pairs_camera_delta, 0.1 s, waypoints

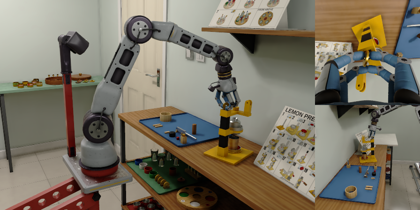R 328 15 1414, 20 91 36, -45 -24 86, 7, tips 19 -12 130, 18 11 129, -18 6 131, -18 -5 131. Base. Camera 1449, 1 -96 -26

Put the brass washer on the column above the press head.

position x=+0 y=+0 z=+0 rotation rx=-0.5 ry=+0.1 rz=+0.6 grip=-7 thumb thumb_x=+0 thumb_y=+2 thumb_z=-1 index index_x=+0 index_y=+0 index_z=-1 middle middle_x=+0 middle_y=-6 middle_z=-4 ring ring_x=+0 ring_y=+6 ring_z=-4 | base forward=+0 left=+0 turn_left=+0.0
